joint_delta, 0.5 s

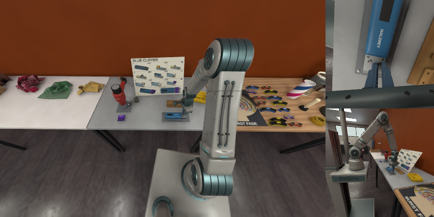R joints -8 35 3 122 -4 23 78, 476 75 40, 0 0 -100, 89 45 0, 7. Torso joints 548. Base. Camera -4 161 730, 58 10 -81, 16 -99 0

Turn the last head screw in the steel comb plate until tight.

R480498477502537499545515 B500500500
